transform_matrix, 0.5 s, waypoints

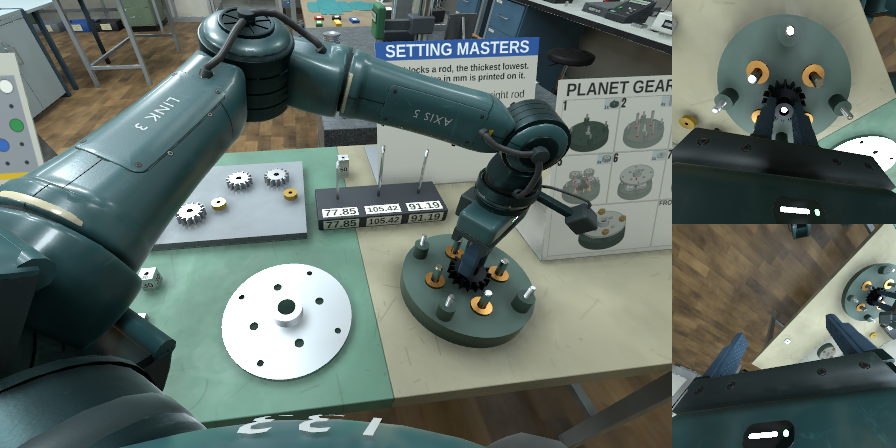R 382 -291 334, 0 0 -100, 0 100 0, 110. L 475 22 70, 0 -1 -100, -95 30 0, 23. Base. Head 30 43. Camera 101 42 445, 63 37 -69, 51 -86 0
right matrix: -1.000 0.000 0.000 0.382 0.000 1.000 0.000 -0.291 0.000 0.000 -1.000 0.334; gripper: 0.110
left matrix: -0.302 -0.953 -0.001 0.475 -0.953 0.302 -0.007 0.022 0.007 -0.002 -1.000 0.070; gripper: 0.023
base: 0.000 0.000 0.000
head: 0.532 0.756

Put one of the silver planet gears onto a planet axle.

right matrix: -1.000 0.000 -0.001 0.382 0.000 1.000 0.001 -0.291 0.001 0.001 -1.000 0.333
left matrix: -0.302 -0.953 0.000 0.475 -0.953 0.302 -0.007 0.022 0.007 -0.003 -1.000 0.072; gripper: 0.034
base: -0.001 0.000 0.000
head: 0.531 0.755
